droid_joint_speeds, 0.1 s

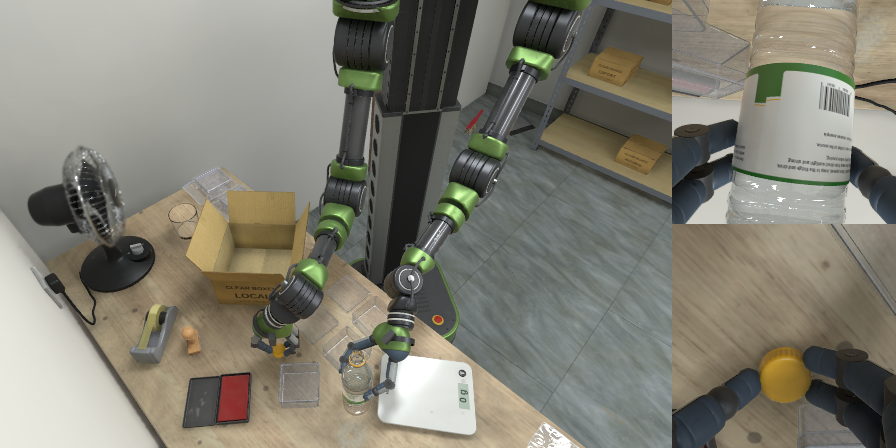R joints 25 17 83 -37 -85 -114, 518 -503 895, -2 1 -100, 6 100 1, 24, tips 0 -22 144, 12 20 146, -12 20 146. L joints -45 37 42 -66 -30 -35, 654 -335 964, 44 -76 -47, 87 50 0, 57, tips 0 41 145, 12 -33 147, -12 -32 147. Torso joints 705. Camera 1039 -433 1867, -68 10 -72, 15 99 -1

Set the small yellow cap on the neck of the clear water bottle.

[-0.12, 0.02, 0.47, 0.13, -0.01, -0.67, 0.92, 0.000, 0.010, 0.000, 0.000, 0.000, 0.000, 0.000, 0.000, 0.000, 0.00, 0.00, 0.00, 0.00, 0.00, 0.00, 0.67, 0.000, 0.000, 0.000, 0.000, 0.000, 0.000, 0.000, 0.000, 0.000, 0.000]
